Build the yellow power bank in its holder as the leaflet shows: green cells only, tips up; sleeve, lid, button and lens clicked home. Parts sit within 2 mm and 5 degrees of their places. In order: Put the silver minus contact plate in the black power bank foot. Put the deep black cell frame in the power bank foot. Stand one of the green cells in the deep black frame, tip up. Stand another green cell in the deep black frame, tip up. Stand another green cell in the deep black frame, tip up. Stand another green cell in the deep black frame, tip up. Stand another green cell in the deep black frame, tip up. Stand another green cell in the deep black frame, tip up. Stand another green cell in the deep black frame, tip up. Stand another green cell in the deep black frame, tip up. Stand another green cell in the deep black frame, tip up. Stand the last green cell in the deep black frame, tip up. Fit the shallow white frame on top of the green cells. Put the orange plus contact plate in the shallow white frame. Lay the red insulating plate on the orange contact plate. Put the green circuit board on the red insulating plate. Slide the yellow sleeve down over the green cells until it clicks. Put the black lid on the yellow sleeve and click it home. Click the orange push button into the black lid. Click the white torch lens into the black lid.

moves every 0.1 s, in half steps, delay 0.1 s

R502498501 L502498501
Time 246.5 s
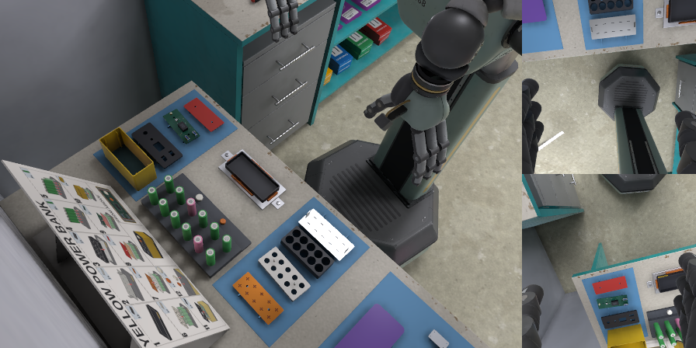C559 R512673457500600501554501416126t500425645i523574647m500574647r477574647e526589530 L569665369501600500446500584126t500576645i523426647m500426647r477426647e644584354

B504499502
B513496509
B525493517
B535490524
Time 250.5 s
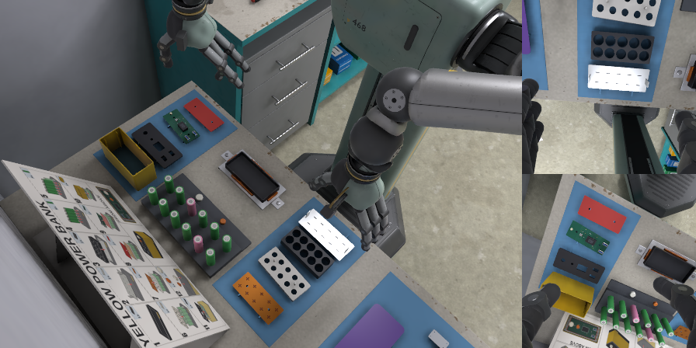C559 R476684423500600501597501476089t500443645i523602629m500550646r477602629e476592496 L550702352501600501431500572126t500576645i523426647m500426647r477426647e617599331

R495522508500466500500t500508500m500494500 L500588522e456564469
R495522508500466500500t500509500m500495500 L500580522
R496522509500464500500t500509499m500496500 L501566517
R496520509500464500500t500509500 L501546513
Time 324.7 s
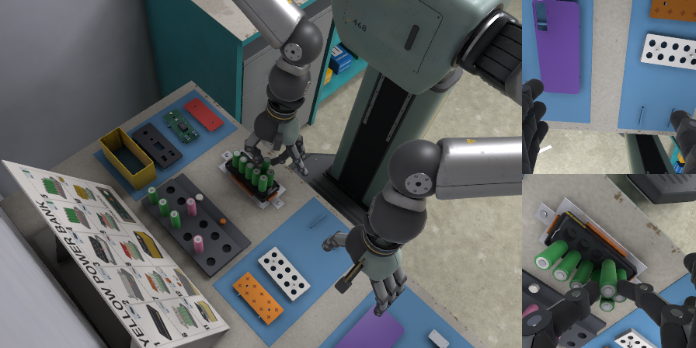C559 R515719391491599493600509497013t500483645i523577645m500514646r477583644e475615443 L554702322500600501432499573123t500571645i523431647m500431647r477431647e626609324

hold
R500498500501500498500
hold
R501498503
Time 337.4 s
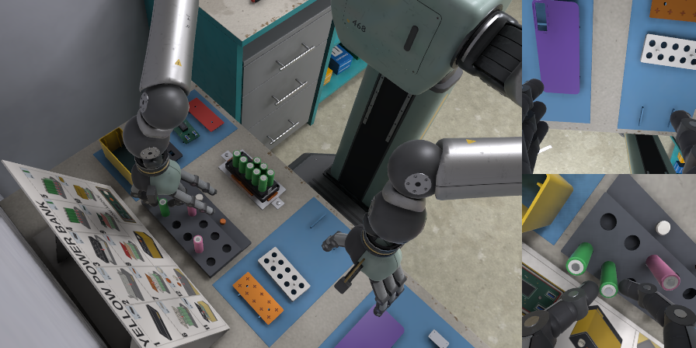C559 R461724367499600501600501497016t500482645i523602629m500516647r477602630e476624436 L554702322500600501432499573123t500571645i523431647m500431647r477431647e626609324

Rt500501500m500498500
Rt500504498i500498502m500493497r500499501
Rt500508497i500495504m500486494r500496503
Rt500510496i500494505m500484493r500492506
R501490503i500494505
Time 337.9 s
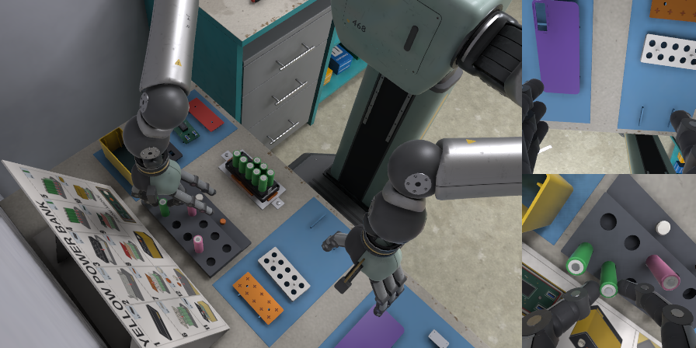C559 R461724367499600501600501497014t500483645i523599632m500514646r477599632e476624436 L554702322500600501432499573123t500571645i523431647m500431647r477431647e626609324

R501474503t500511496i500494505m500484494r500494505
R501462503i500493505r500493504
R501458503i500493504r500493504
R511464509i500493504m500484493r500493504
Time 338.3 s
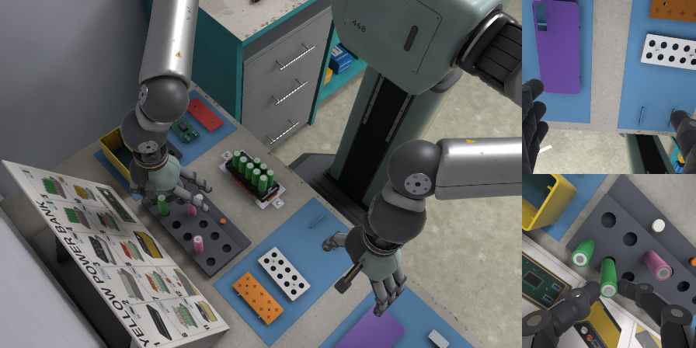C559 R461718367499600501600501497013t500483645i523592637m500514646r477591638e476622437 L554702322500600501432499573123t500571645i523431647m500431647r477431647e626609324

R529472521499500502500i500493504r500493504
R549478535498500503500i500493504r500493504
R568474545496500502500i500493504r500493504
R580470553495500504500i500493503r500494503e487468549
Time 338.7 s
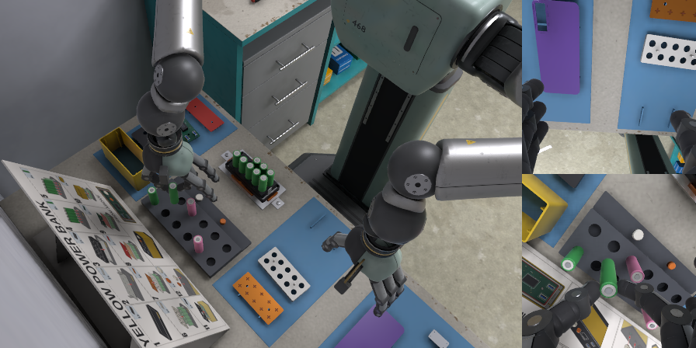C559 R471712373497600499600503497013t500483645i523583643m500514646r477582643e473615445 L554702322500600501432499573123t500571645i523431647m500431647r477431647e626609324

R587468557495500504500e491466547
R587470557495500504500e494474539
R585472556497500505500e498478532
R585474561497500505500e501478527
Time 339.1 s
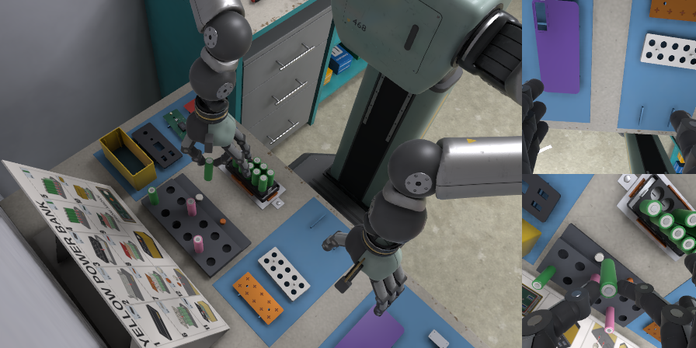C559 R489705385493600495600507497013t500484645i523578645m500514646r477578645e472608455 L554702322500600501432499573123t500571645i523431647m500431647r477431647e626609324

R586480566494500506500e502478526
R580490567493500507500e504480519
R571502566492500509500e507484507
R551522550493500507500
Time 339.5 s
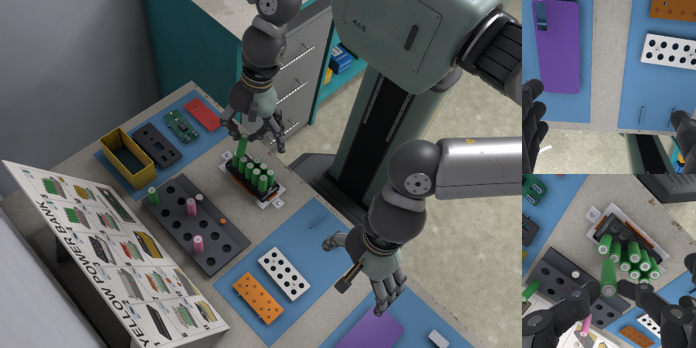C559 R504703398487599489599513496013t500484645i523578645m500514646r477578645e472604459 L554702322500600501432499573123t500571645i523431647m500431647r477431647e626609324

R523548523
R506562506
R498556499
R497536501
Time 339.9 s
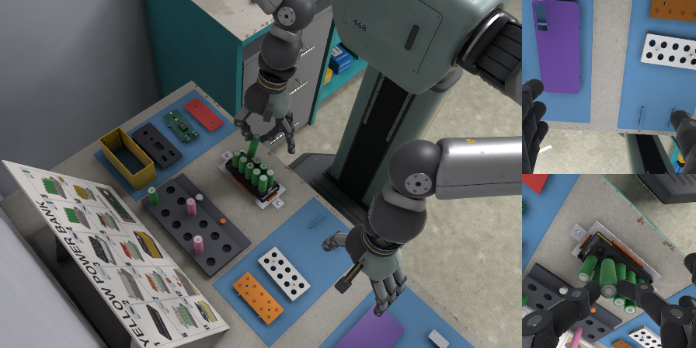C559 R509714402485598487599515496013t500484645i523578645m500514646r477578645e472608455 L554702322500600501432499573123t500571645i523431647m500431647r477431647e625609324

hold
hold
R501498503
hold
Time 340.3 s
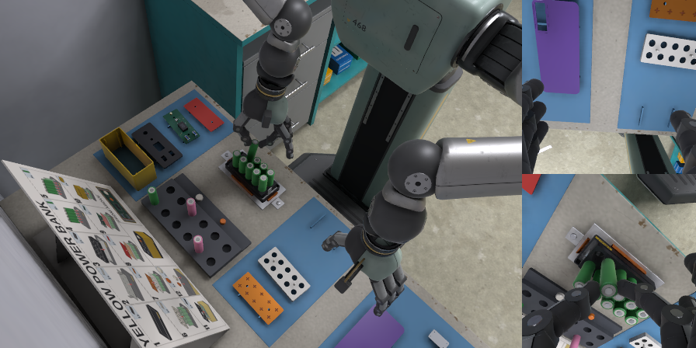C559 R509717402485598487599515496013t500484645i523578645m500514646r477578645e471611453 L554702322500600500432499573123t500571645i523431647m500431647r477431647e626609324

hold
hold
R501500503
hold
hold
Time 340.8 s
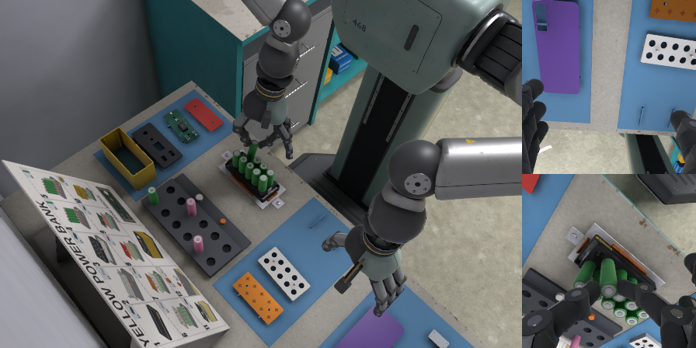C559 R508717402485598487599515496013t500484645i523578645m500514646r477578645e471611453 L554702322500600501432499573123t500571645i523431647m500431647r477431647e626609324

hold
R499502494498500499500
R497506486
R498506492498500499500
R503504499
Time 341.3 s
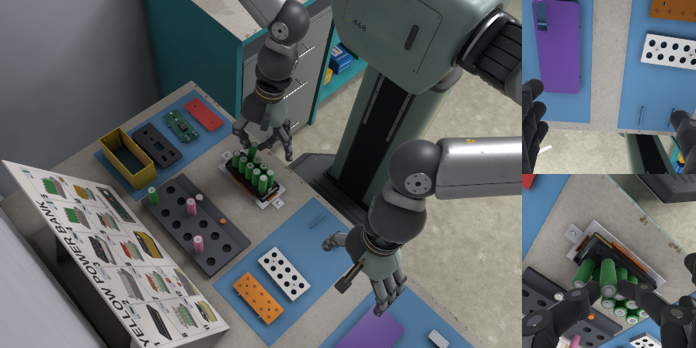C559 R508718400485598487599514496013t500484645i523578645m500514646r477578645e471612452 L554702322500600501432499573123t500571645i523431647m500431647r477431647e626609324

R504502505
R504500505501500498500
R497500501505500492500
R492500495512500486500
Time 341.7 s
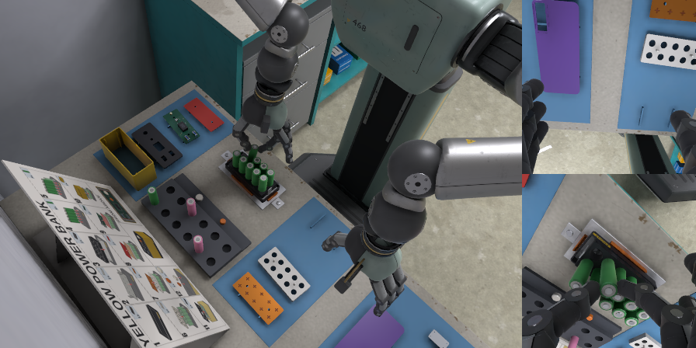C559 R509719400487598487599513497013t500484645i523578645m500514646r477578645e470614453 L554702322500600501432499573123t500571645i523431647m500431647r477431647e626609324

R490500493513500484500
R493500496509500489500e498502503
hold
R502496501501500498500
